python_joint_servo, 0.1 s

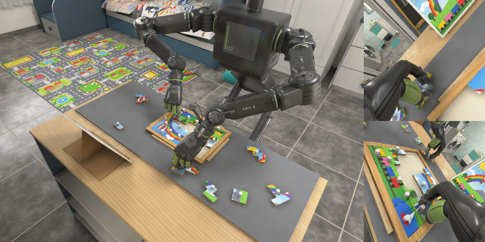R joints 81 48 -102 124 -139 53 -121, 427 -92 41, 3 2 -100, 83 55 3, 5, tips 16 36 124, 24 57 126, 6 56 126, -10 40 64, -21 39 58. L joints 88 28 -107 76 65 -42 47, 626 108 35, 0 0 -100, -95 30 0, 18, tips 15 -30 125, 24 -63 126, 7 -64 125, -9 -40 66, -21 -39 60. Torso joints 302. Base. Camera 1093 455 732, -60 -47 -65, -63 78 3
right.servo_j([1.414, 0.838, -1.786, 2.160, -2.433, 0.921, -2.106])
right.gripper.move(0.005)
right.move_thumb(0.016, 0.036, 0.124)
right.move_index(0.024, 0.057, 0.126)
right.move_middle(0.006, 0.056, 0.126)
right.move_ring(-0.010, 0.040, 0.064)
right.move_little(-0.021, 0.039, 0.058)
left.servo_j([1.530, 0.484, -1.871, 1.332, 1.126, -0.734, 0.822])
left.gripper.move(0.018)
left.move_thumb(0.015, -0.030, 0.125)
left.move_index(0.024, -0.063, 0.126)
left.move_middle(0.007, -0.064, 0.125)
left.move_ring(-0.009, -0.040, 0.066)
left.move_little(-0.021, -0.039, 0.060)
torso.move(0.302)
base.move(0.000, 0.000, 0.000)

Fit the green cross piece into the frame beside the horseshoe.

right.servo_j([1.412, 0.838, -1.787, 2.161, -2.437, 0.921, -2.105])
right.gripper.move(0.000)
right.move_thumb(0.015, 0.039, 0.124)
right.move_index(0.024, 0.056, 0.125)
right.move_middle(0.006, 0.053, 0.125)
right.move_little(-0.021, 0.039, 0.057)
left.move_middle(0.007, -0.063, 0.125)
